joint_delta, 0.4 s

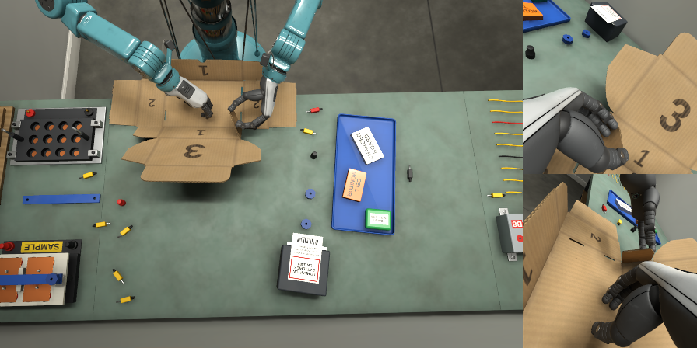R joints 42 21 -62 90 45 -58 -5, 445 -15 19, -2 -4 -100, 49 87 -5, 30, tips 15 24 124, 21 69 125, 5 70 125. L joints 11 19 -18 103 36 -51 84, 503 103 88, 23 -90 -37, -75 -41 52, 30, tips 15 -24 124, 22 -69 125, 4 -69 125. Torso joints 355. Base. Camera 898 159 1007, -24 1 -97, 2 100 0

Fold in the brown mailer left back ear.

R499495495489495497501505t500500500i500511502m499501501 L443373466458168659599499t500499500i499501500m500500500 B500500500
